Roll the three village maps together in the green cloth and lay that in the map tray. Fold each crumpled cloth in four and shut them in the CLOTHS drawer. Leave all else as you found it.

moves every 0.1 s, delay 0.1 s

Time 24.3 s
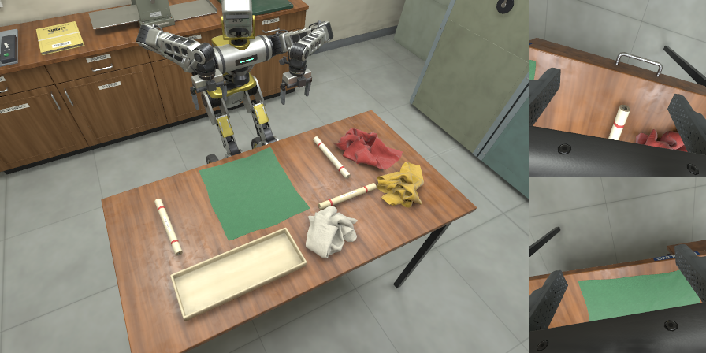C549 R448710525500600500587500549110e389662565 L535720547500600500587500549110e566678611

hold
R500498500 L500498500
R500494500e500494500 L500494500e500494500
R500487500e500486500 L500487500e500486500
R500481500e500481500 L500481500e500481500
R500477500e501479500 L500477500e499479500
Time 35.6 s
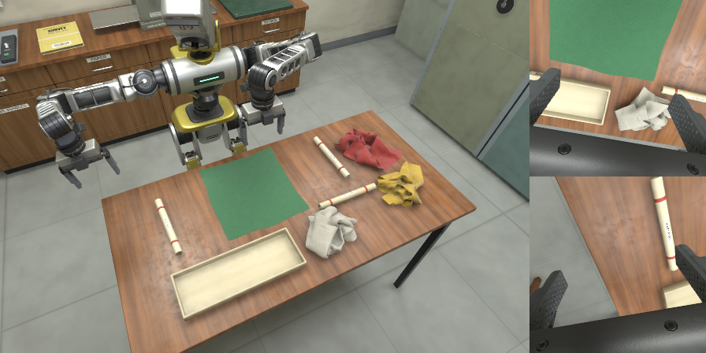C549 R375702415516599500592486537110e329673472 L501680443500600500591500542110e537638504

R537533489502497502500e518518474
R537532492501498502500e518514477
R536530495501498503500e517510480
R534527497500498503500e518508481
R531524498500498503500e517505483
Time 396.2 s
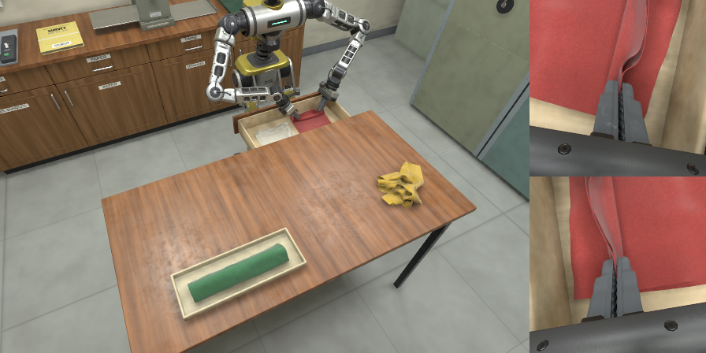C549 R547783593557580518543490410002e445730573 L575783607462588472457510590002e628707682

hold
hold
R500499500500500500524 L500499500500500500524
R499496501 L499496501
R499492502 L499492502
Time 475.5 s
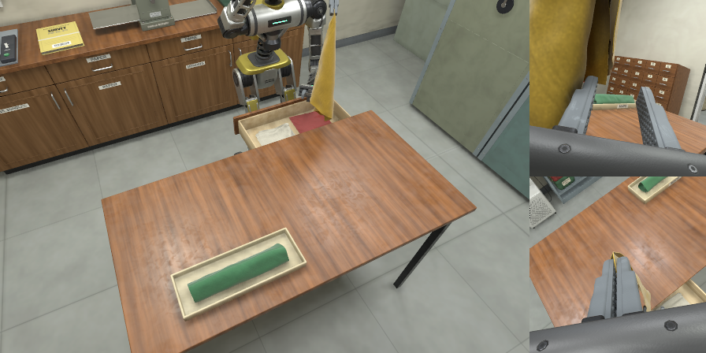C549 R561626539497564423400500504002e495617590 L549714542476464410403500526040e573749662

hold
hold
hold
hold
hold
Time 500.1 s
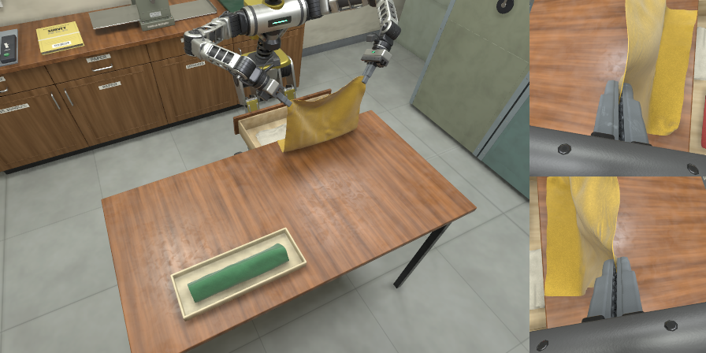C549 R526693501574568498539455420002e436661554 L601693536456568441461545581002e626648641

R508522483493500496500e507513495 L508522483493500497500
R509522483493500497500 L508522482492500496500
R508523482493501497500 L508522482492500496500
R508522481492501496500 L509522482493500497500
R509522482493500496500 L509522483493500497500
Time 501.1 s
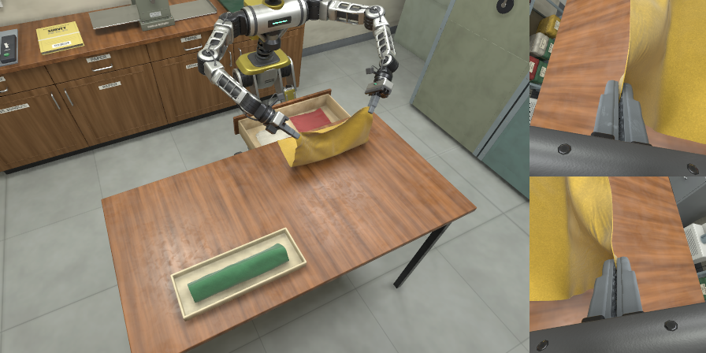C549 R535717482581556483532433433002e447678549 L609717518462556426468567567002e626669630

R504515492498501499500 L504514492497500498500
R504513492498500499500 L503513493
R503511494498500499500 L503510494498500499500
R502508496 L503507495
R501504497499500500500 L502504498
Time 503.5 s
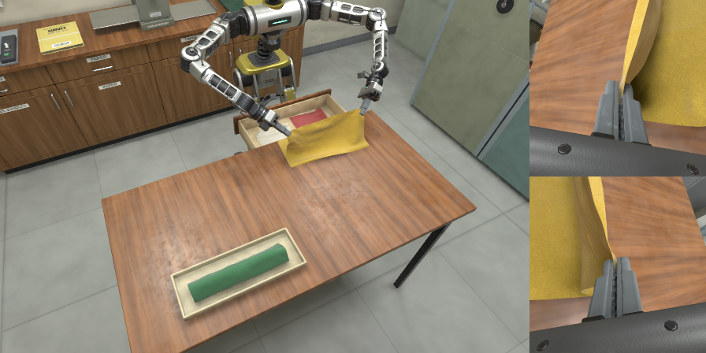C549 R528732504581553476527429435002e427680556 L606732536460553426473571565002e633678644

R497509506 L498507506
L499502502
hold
hold
hold
hold
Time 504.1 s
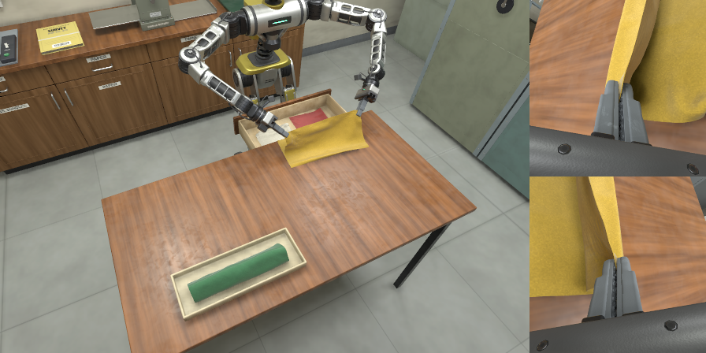C549 R526737507581554476527429435002e426681557 L605736539460553426473571565002e634680647

R498508508501501500500 L498509506501500500500
R496516515502501501500 L496517512502501501500
R494521518503501501500 L495521516503501501500
R494522518504501501500 L495521516504501501500
R494521516504500501500 L494521514504501502500e500505502
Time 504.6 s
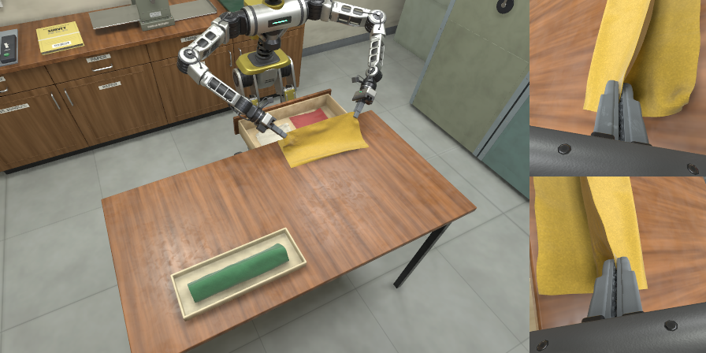C549 R525744513580555477527432432002e424682558 L603744545458556428473568568002e634682649

R495518512503500501500 L495519511503500502500
R496517510503500502500 L496517509503500501500
R497516508504500502500 L496516509503500501500
R497513507503500501500 L497513507503500501500
R498510505502500501512 L498509505502500501512
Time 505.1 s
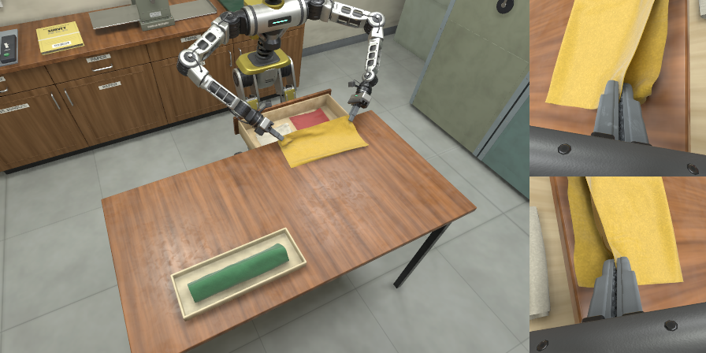C549 R522753519578559480529438427002e424685559 L601753550456559432471563572002e634685650

R499504503 L499504503
R499499501500500500516 L500499502501500500516
R494493501 L503493505
R489488503500500500510 L506488509500500500510
R483482504 L509483515
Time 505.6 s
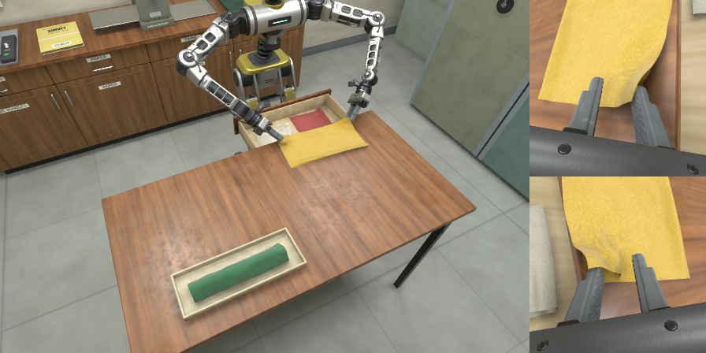C549 R520753521578559481529438427040e422685560 L601753553456560433471561573040e635685651

R481478505500500500503 L511479516500500500510
R485485506 L507485505504500501500
R492493507498500500504 L501495493509500503510
R494497508497499500500 L498501484513500504500
R492496510497499500503e492493506 L497501482515500504510
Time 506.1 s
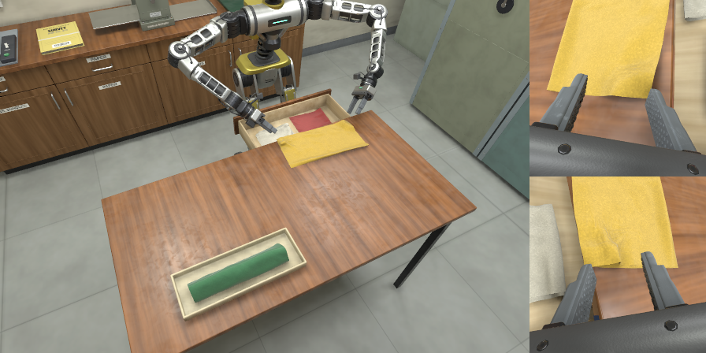C549 R513746524578559480529437428047e414680565 L605746555454564438469554579060e636678654

R491496512497500500500e495494505 L497500481516500505500e487489462
R491495512496500500503e489494510 L497500480517499505510
R491495513496500500500e488496511 L497499479517499505500
R491495512497499500504e489498512 L497500480517500505510
R492496511497499501500e490500512 L497500482516500505500
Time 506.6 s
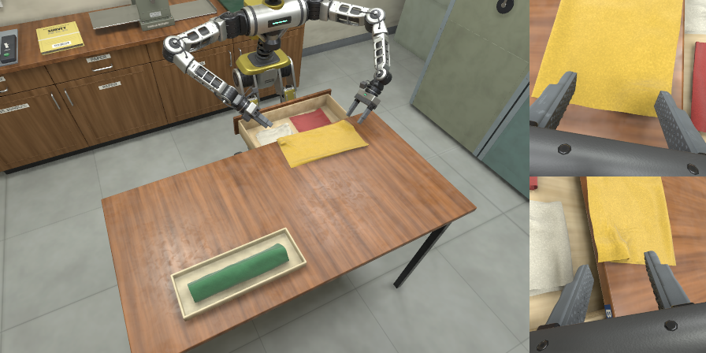C549 R508743531578558476530432433057e409676570 L603746544448576460465523591090e628674633

R493497510497500501503e491500512 L497499483514499504510
R494497509498500500500e493501510 L499500487511499503500
R496498506498500500500e494502508 L499500490508500502500
R498499504e497502505 L499500495504500501500
Re500502503
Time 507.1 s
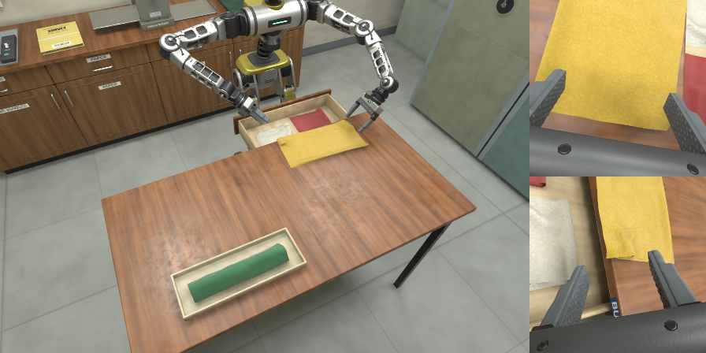C549 R504742535578557473530429436060e404677576 L602746537443579477464500593100e615679616

hold
L500500499500500500500
hold
L500500500
L500502500
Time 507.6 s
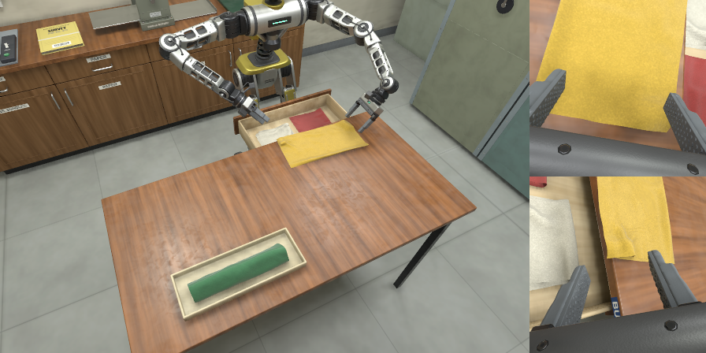C549 R504741535578557474530429436060e403677577 L601746536443579478463500593100e613680614

L494510496
L486520492500499500500
L484524491
L487523493
L492518496
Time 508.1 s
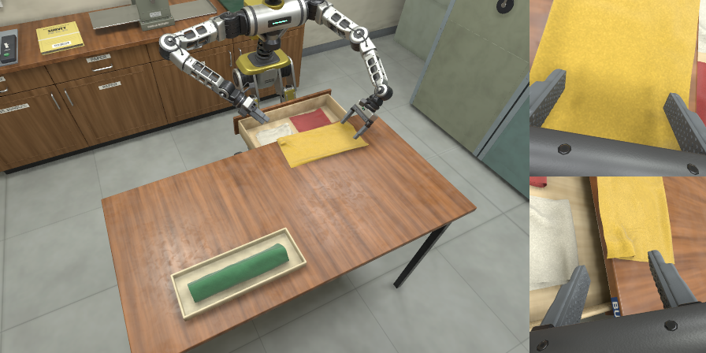C549 R504741535578557474530429436060e403677577 L596754534443579477463500593100e609685612

L496513498
L499508499
L499506499500499500500
L498503500500496500500
L496502501500493500500
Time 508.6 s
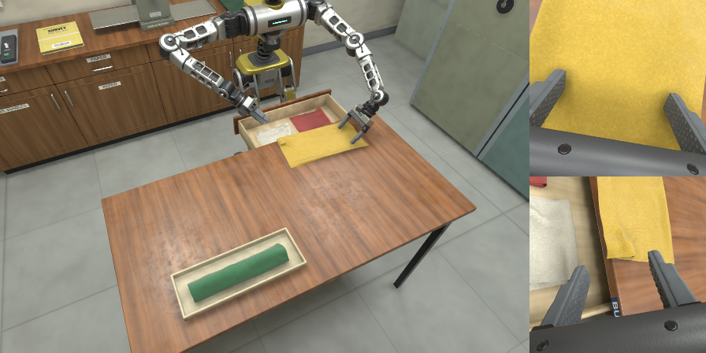C549 R504741535578557474530429436060e403677577 L594760532443579476461500592100e605690610

L495502502500490500500
L495502503501489499500
L494502503501488499500
L493502503500487500500
L493502504500486500500
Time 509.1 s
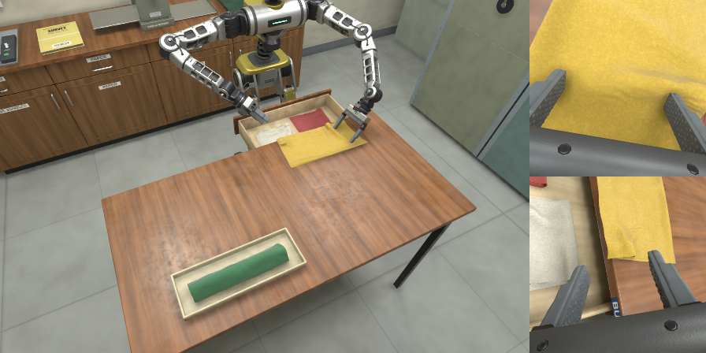C549 R504741535578557474530429436060e403677577 L591760533449579465444500583100e614683615

L493502504501485500500
L493502504501485499500
L492502504501484499500
L492502504501484500500
L492502503500485500500
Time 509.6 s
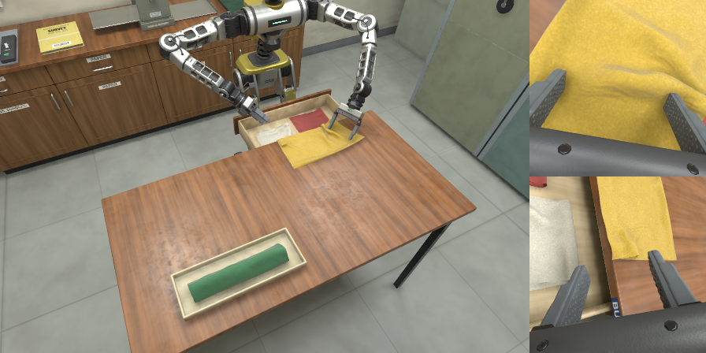C549 R504741535578557474530429436060e403677577 L588760535462580453423500563100e618674618

L495502503500490500500
L498502502
hold
hold
hold
R504501497502502499495
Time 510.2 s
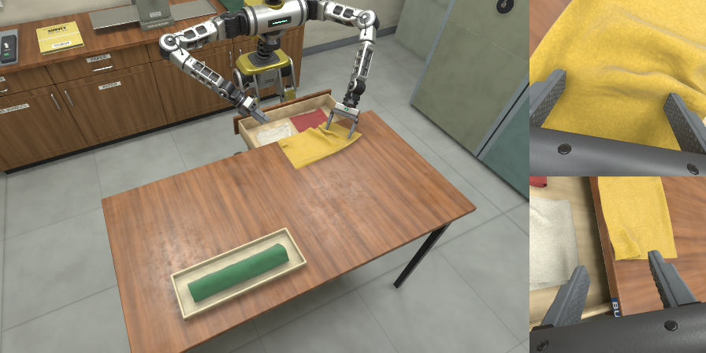C549 R504741535578557474530429436060e403677577 L586760535467579449416500554100e616669617

R508502495505505498490
R510502495507507498500
R510501494508508497495
R511501493509509497500
R513501493509510497495
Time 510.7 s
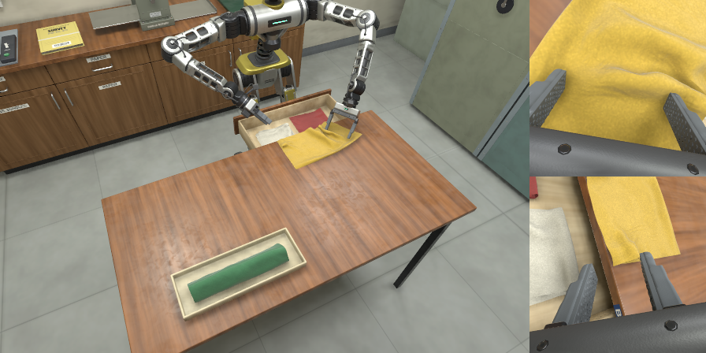C549 R508742533577557472521435427045e406679573 L586760535467579449416500554100e616669617

R514501493510511496500
R514501492511512496495
R515502491512512496500e508517494
R516502492512512496495e510525496
R515502492511512496500e510533500
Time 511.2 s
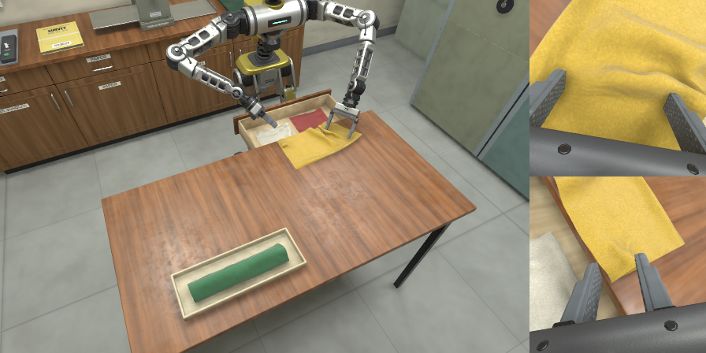C549 R516743529575558467501450413035e411686569 L586760535467579449416500554100e616669617

R515501492510512496495e511540504
R516502491511512496500e515546507
R517502490511512496495e521551510
R516502490511512496500e526551512
R516502490510512496495e531548513
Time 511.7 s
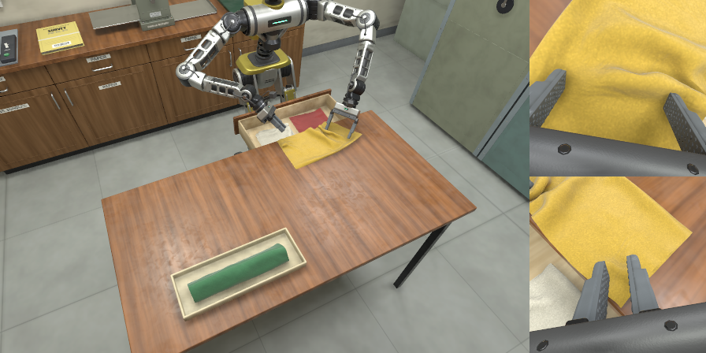C549 R525744524571560464477471407020e419708571 L586760535467579449416500554100e616669617

R516502490510511497500e536543513
R516503490509510497495e539537513
R516503490508509497500e538530511
R516504491507508497500e537524509
R516504492506507498500e533517507
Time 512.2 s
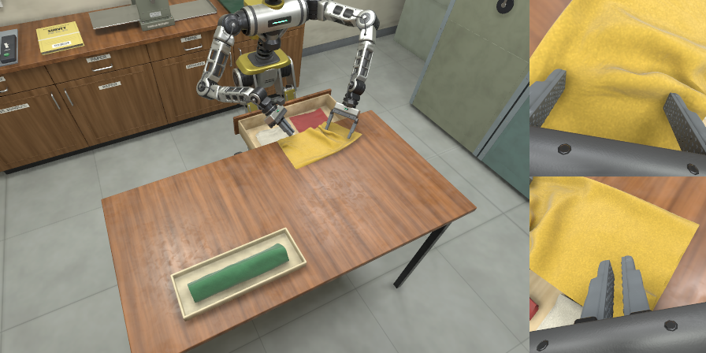C549 R533746519568563462458491410010e438730578 L586760535467579449416500554100e616669617

R515504492505506498490e530511505
R514504491503504499500e528508504
R514505492502503499500e527507504
R514509491e525507506
R514514491e525506507
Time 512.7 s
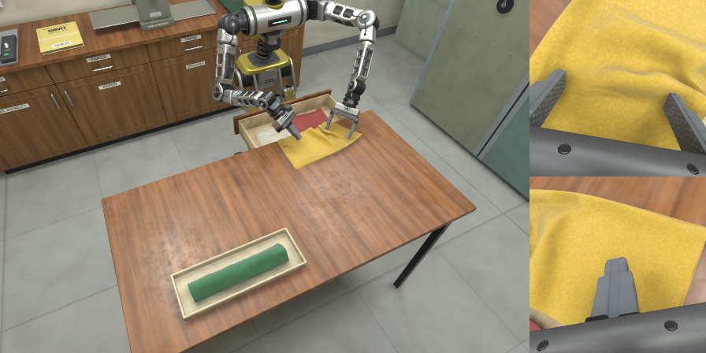C549 R542748514566564461449500414000e455737581 L586760535467579449416500554100e616669617

R512518492e522506508
R509519494e519506509
R505516497e514505509
R502511499e509504508
R500508500e507503507
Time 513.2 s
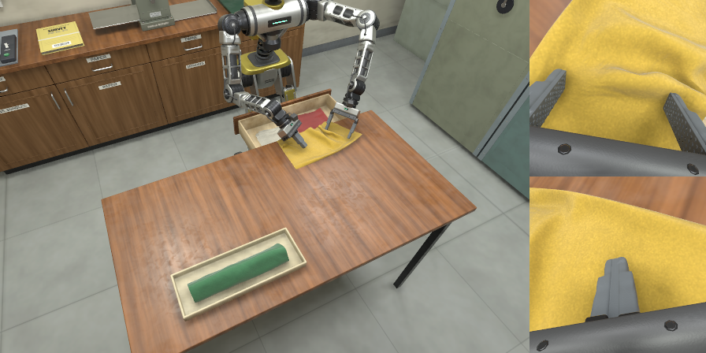C549 R547757511566564461449500414000e466740586 L586760535467579449416500554100e616669617

R499506500e506502506
R500503500e504501503
hold
hold
Le502503502
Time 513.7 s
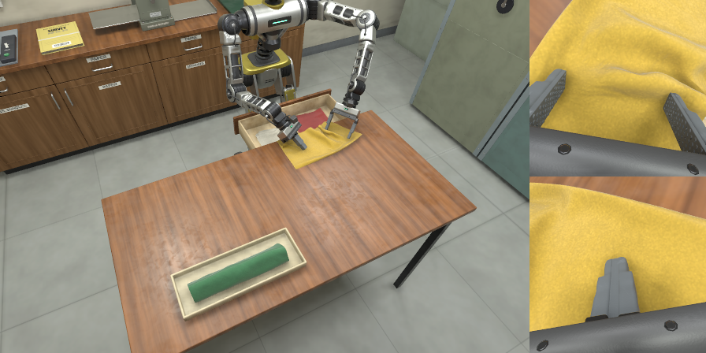C549 R547759511566564460449500414000e468741588 L586760535467579449416500554100e616669617

Le504507503
Le506510505
Le506511505
Le507512507
Le507513507
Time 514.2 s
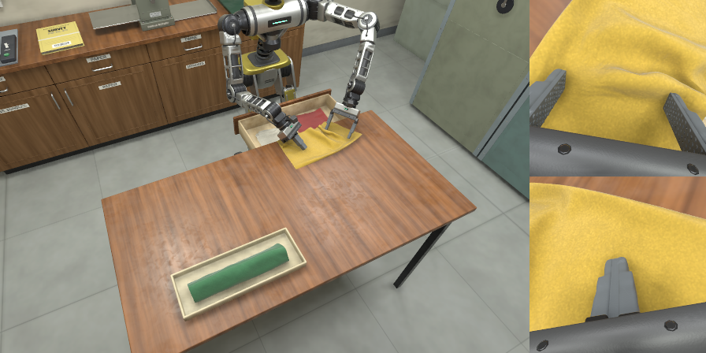C549 R547759511566564460449500414000e468742588 L586760535467579449416500554100e618672619

Re500500499 Le507515508
Le507517510
Le506518509
Le505517509
R502502496 L499502501501497500500
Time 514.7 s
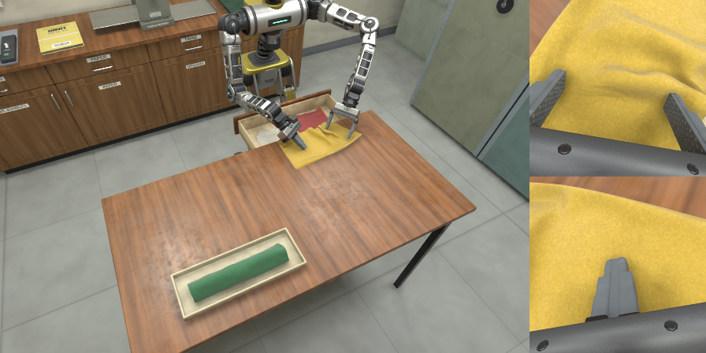C549 R547759511566564460449500414000e468741588 L586760535467579449416500554100e622680624

R505502492 L499502502501494500500
R507502489500501500500 L498502503500492500500
R508502488499501499500 L498502504501491500500e498485497
R509502488499501499500 L497502504501490500500e497488496
R510502488500501499500e505496497 L497502504501489500500e499495498
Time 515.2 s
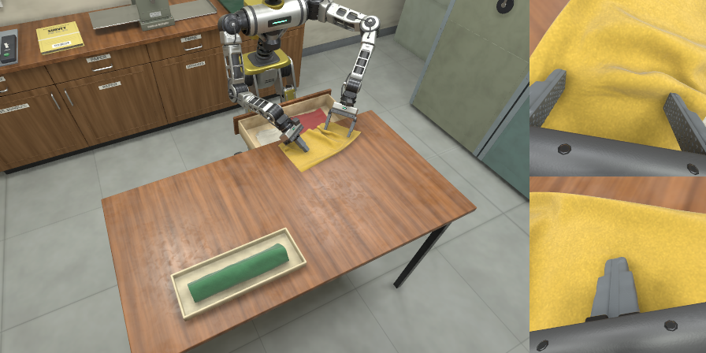C549 R550759507566563459448500415000e471739585 L585760537473580446410500544100e622678624

R512502487500501499500e512494492 L497502504501488500500e502504502
R514502487499501499500e514493492 L498502504501488500500e504511505
R516502488499501499500e514492492 L498502504501487500500
R517502489499502499500 L497502505501487500500
R518502490 L497502505501486500500
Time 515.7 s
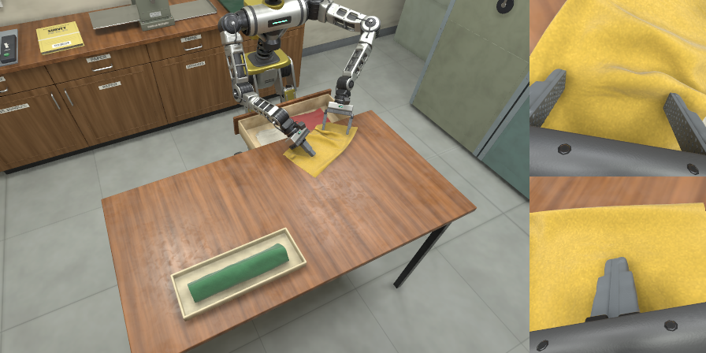C549 R557759500567560457447500415000e478736581 L584760538486580442403500523100e623680625

R519502491500501499500 L498502505501486500500
R520502492499501498500 L497502504500486500500
R520502494 L497502504500486500500
R521502496499501499500 L498502505501486500500
R521502497499502499500 L497502505501487500500e495505495
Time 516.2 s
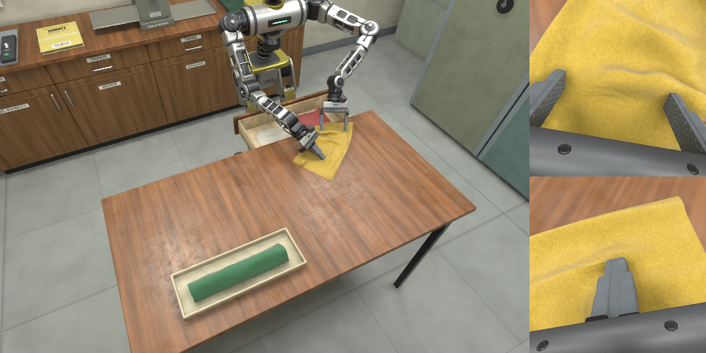C549 R567759496568558455445500417000e486730578 L582760541501580440400500498100e622685625

R521502498499502499500 L497502504501487500500e494498492
R520502499499501499500 L497502504501488500500e493499491
R520502501500501499500 L497502504501488500500e494502493
R519502502500501499500 L498502505501488501500
R518502503500501499500 L498502504501489500500
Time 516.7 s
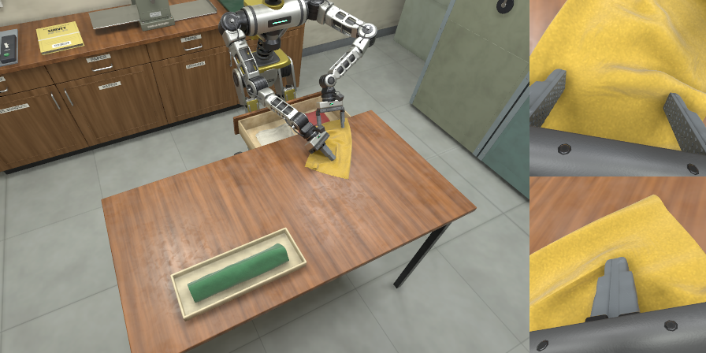C549 R578759495568555452443500418000e495725577 L581760543515580443403500474100e619686621

R517502503500501499500 L498502504500491500500
R515502503499501499500 L498502503500492500500
R512502504 L498502503501492501500
R507502503
L500502501
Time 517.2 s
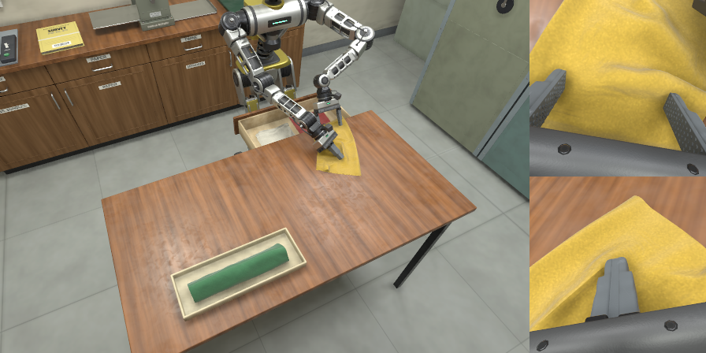C549 R586759496569553450442499419000e501721577 L580760545525581446409500458100e616688619

hold
hold
R498493500 L500494501
R496484501 L500485501
R495478501 L501480500
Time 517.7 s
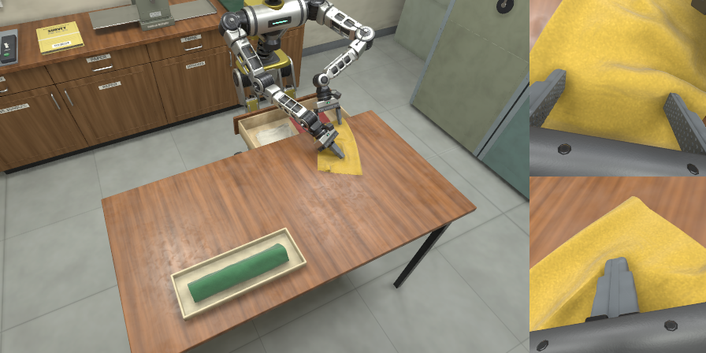C549 R586757497569553450442500419000e501721577 L579758545525581447410500457100e616688619

R494481503500500500510 L500483501
R494486503500499500506e492506501 L500488501
R493492503499498501500e490506500 L500493501500501499497
R492494503497497501506 L501496502500503499500
R492495505496495502507 L501496503500504499500
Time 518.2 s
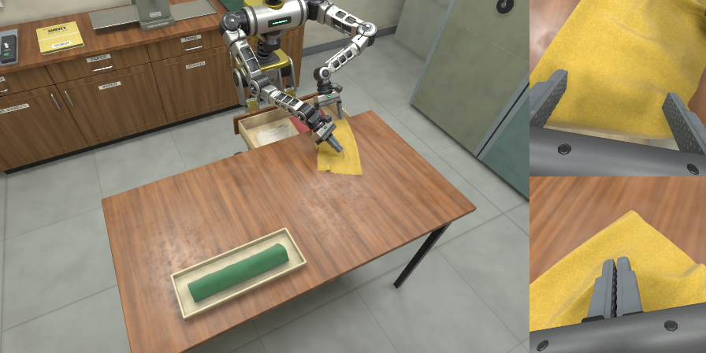C549 R583749498569553451443498418002e497725578 L579751546525581446409500459097e618684619

R490495506494493503500 L501496503500505499500
R490495507493492504504 L501496504500506498496
R489496507492491505500 L502497505501507498500
R489495507491490505503 L502497505501507498500e506491506
R487496507491489506500 L502497506500508498500
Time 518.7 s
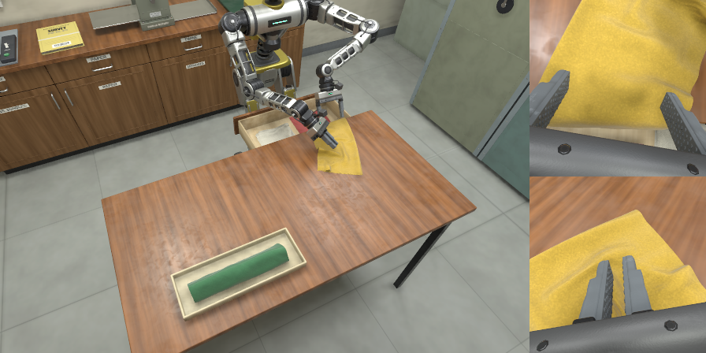C549 R577746502572552454456483412015e490730579 L580749548521581444405503469093e621682622

R487496508490489506500 L503497506500510498497
R487497509490488506500 L503498507501511498500
R487497510490487506505 L503498507501511498500
R487497510489487506500 L503498507500511497500
R487498510489487507503 L503498508500511497497
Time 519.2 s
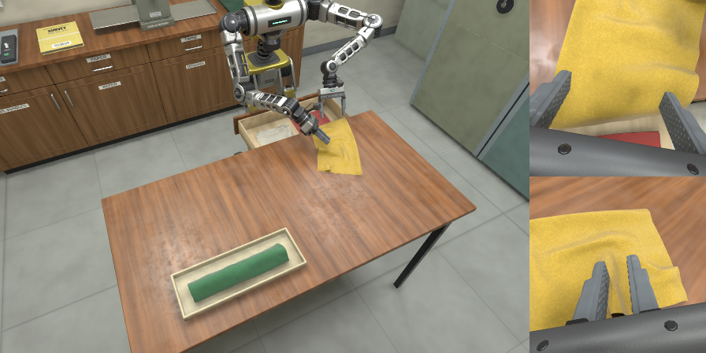C549 R570744507576552461480462410020e479733577 L582747552513580442401507488090e625678628

R487498511489487507500e477499493 L503498508501512497500
R487498511489487506503 L503499508501513497500
R487499512490487506500 L502499508500513497500
R487499512490488506503 L503499509500512497496e506492512
R487499512490489506500 L503499509501512497500
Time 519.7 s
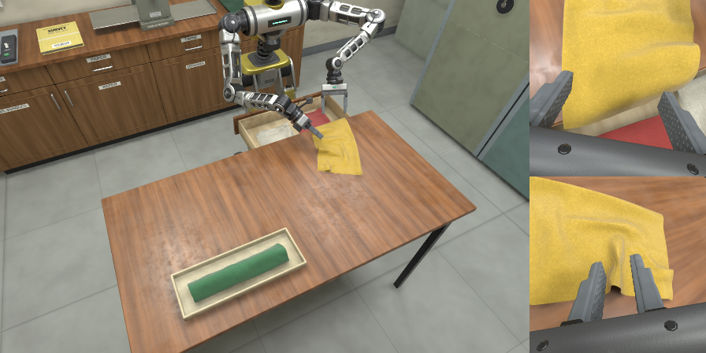C549 R562743513578555468507442419029e467733575 L583746556504580440402514512083e629675635

R488500512491490505503 L502499509501513497500
R489500512492490505500 L502499508501513497500
R490499513493491505503 L502500508500512497497
R490500514495493504500 L502500509500512497500
R491500514496495502503 L502500509500512497500
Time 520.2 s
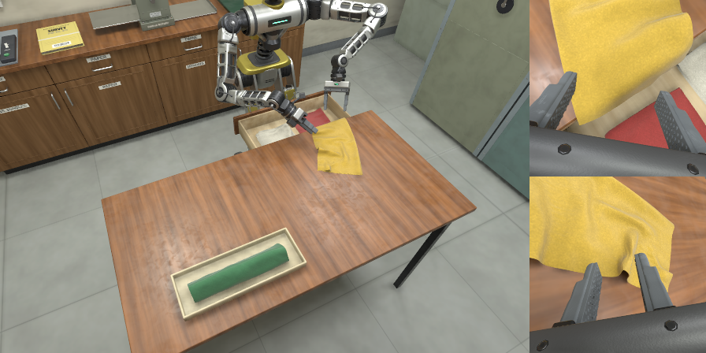C549 R556743520577558473527432432035e458732574 L585746561494581441408519535080e632672641

R492500514495497500500 L502500507498510495500
R493501515495498498500 L502501507495509493495
R494502516496499498500 L502502509493509492500
R494503518496500498505 L503502509492509491500e506514517
R494504520496500497500e493504509 L503503509492509490500e505519519
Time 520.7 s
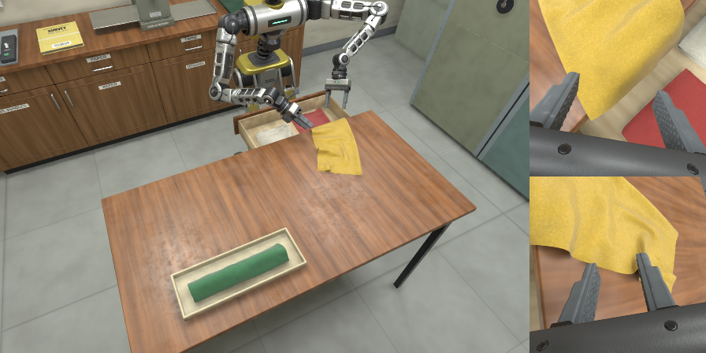C549 R552743529579554472530426439043e450735579 L586746566492577436420533550075e634672647

R493505520496499497503e484507516 L502503509491510490496e505520521
R493506521496499497500e486507519 L502504509491510490500e504520522
R494506521497500498503e488507519 L501505510491510490500e502525525
R496506518498500499500 L498504508492509493500e499533528
R497505513498499499500 L500503506494506494500e496537530
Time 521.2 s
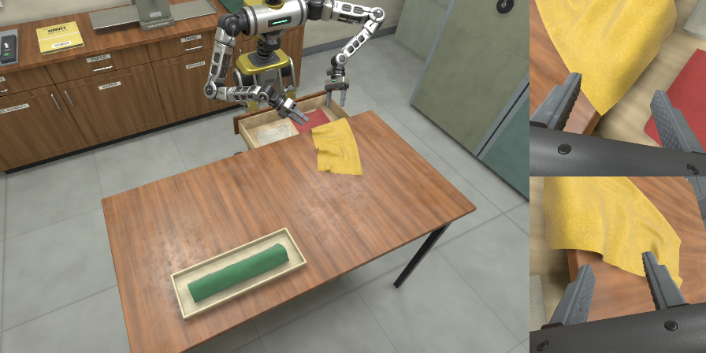C549 R548746540582549469526421445049e442739588 L586748571493566426439556556071e636684659

R498504511 L501502504496505495500e493536528
R498504511499500499503 L502502505496505495496e490534528
R498504511498500498500 L501503505495505495500e488533528
R497504512 L501503506495505494500e485531528
R497504512499500499500 L501503506495506494497e484527526
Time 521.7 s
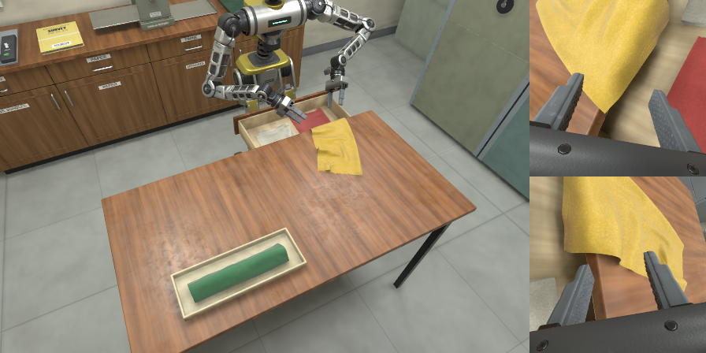C549 R547749547583546468525418448052e439740594 L587750573491560421451566556067e632703675

R497505514498500499500 L501504506494507494500e484523526
R496506516498500499505 L501505507493507493500e483520526
R496506516498499499500 L502504508493507492500e485515524
R497506515498499499503 L501503507494506492496e488510519
R498504512498500499500 L501503506495505494500e491506515
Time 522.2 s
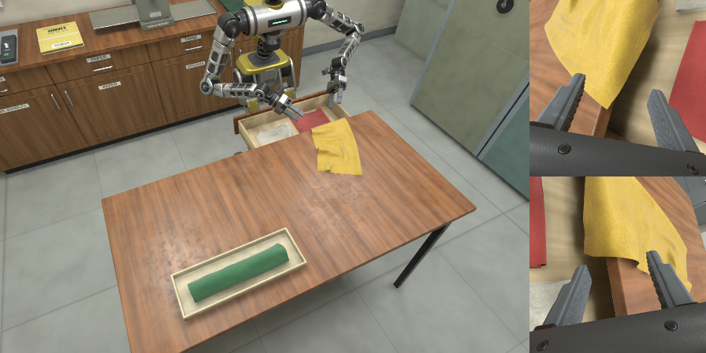C549 R545752555584543467524416451060e435742602 L588752578488552416468578553060e624714689

R498503510 L500503505496505496500e493503511
R498503506 L500502503497503497500
hold
R500500500 L500500500
hold
R500500500500500499510
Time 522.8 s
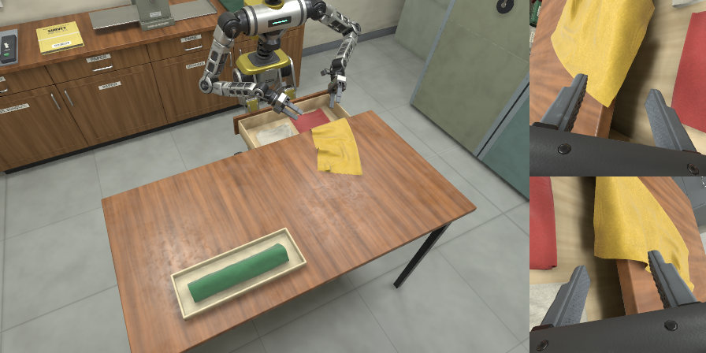C549 R544753558584542466523415452060e433742607 L588753579486548414476583550060e620716694

R503504500497500498500 L501503497496501499500e489512504
R507512500492500496516 L504509493491501496497e472528510
R511517500490500495500 L507514490488500494500e467532509
R513519500490500496509 L508516489488499494500e472526503
R517519496493500497500 L507515487492499496500e481519496
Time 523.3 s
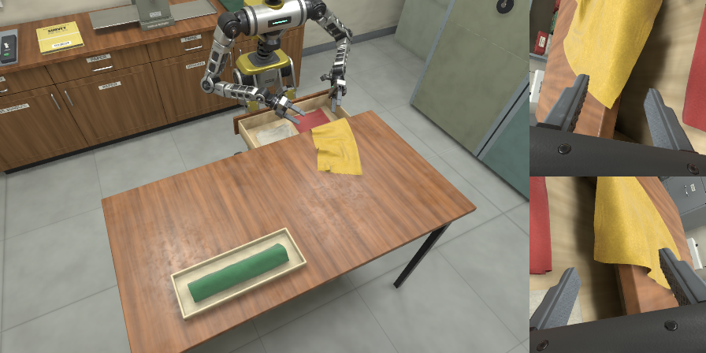C549 R548758558587533462518409462089e435743610 L590757576488537408482590538057e611725697

R521518491497500498509 L506514486e491512489
R521515486 L505511485e496509486
R520512485 L504509487500500500500e497507487
R514507488 L502506491e498505491
hold
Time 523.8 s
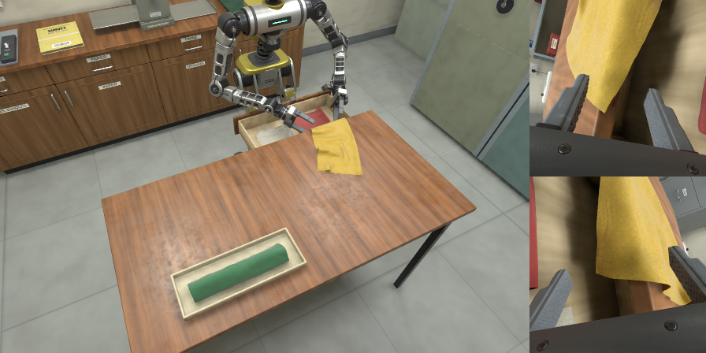C549 R559767552587529461516407466098e445746606 L593763569490533406484593534057e606732691

hold
hold
hold
R504500498500501501500 L501500498
R508500495500502501500 L501500496
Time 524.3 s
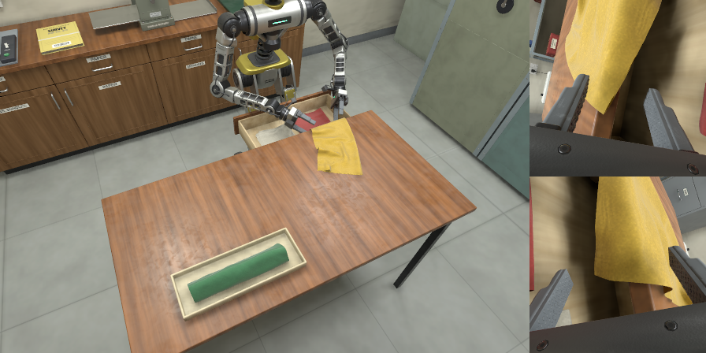C549 R559767551587529460516407466098e447746605 L593764568490533406484593534057e606733690

R511500493500502501500 L501501494
R513501493499503501500 L501501494500500500497e497504495
R514500492499503501500 L501500493e496505494
R514500492500503501500 L502501493e498504494
R514499491500503501500 L501501493e498503494
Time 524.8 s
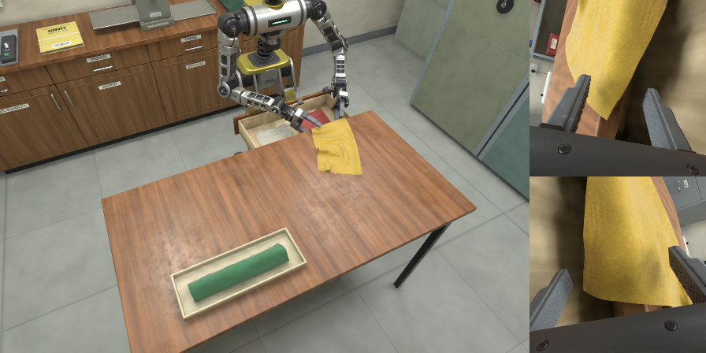C549 R566767547585530456516407466098e455748607 L593764565490532406484593534054e605734688

R513500493499503501500 L501501494e498503494
R510500494499503501500 L501500495e498502496
R507500496500502501500 L501500496500500500497e498502497
R504500498 L500500498
hold
